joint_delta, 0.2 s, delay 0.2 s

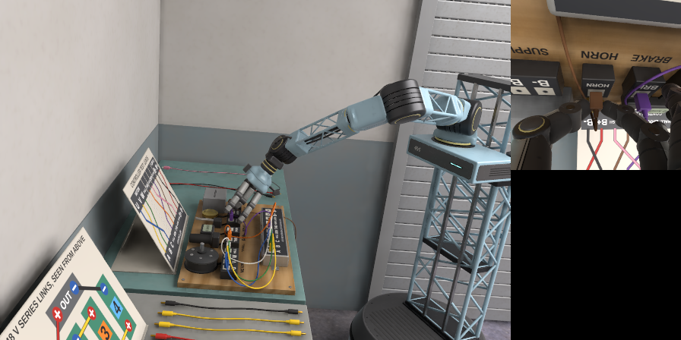R joints -29 77 -58 100 -53 -41 13, 882 -172 897, 60 -15 -79, 32 95 6, 11, tips 0 -18 175, 30 96 176, 0 16 178, -30 94 177. Torso joints 626. Base. Camera 1511 1387 1612, -39 -86 -32, -92 38 8

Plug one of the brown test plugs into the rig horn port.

R499501500501503500498504t500493501i500522487m500507500r500528481 B500500500
